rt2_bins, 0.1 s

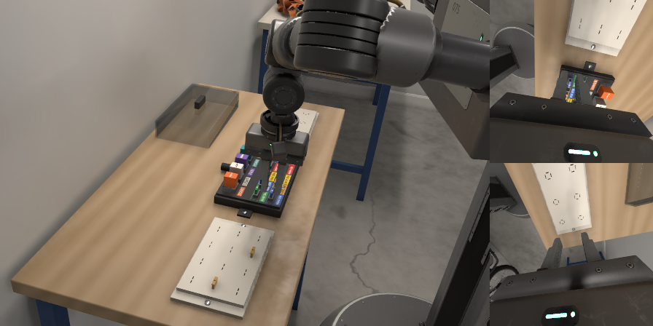R 384 -338 152, 0 0 -100, 96 -27 0, 38. L 473 129 79, 0 0 -100, 96 -27 0, 16. Camera 551 938 639, -2 -85 -53, -100 -1 7

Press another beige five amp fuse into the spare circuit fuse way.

0 128 128 128 128 128 128 168 132 146 126 128 128 128 218
